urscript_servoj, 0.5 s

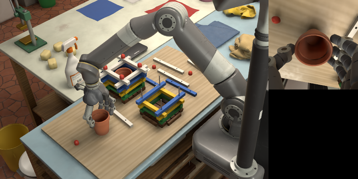R joints -8 40 22 92 -34 60 98, 604 247 110, 0 0 -100, 22 -98 0, 85, tips 0 -54 176, 30 47 178, 0 54 178, -30 48 178. Torso joints 745. Base. Camera -416 905 1244, 58 -50 -64, -70 -71 -9
servoj([-0.1444, 0.7058, 0.3900, 1.5989, -0.5979, 1.0540, 1.7159])
rq_move(113)
set_thumb([0.000, -0.054, 0.176])
set_index([0.030, 0.047, 0.178])
set_middle([0.000, 0.054, 0.178])
set_ring([-0.030, 0.048, 0.178])
set_torso([0.745])
set_base([0.000, 0.000, 0.0000])

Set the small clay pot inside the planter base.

servoj([-0.1290, 0.6895, 0.4114, 1.5958, -0.6121, 1.0823, 1.7112])
rq_move(140)
set_thumb([0.000, -0.033, 0.173])
set_index([0.030, 0.036, 0.177])
set_middle([0.000, 0.032, 0.176])
set_ring([-0.030, 0.036, 0.177])
set_base([0.000, 0.000, 0.0001])
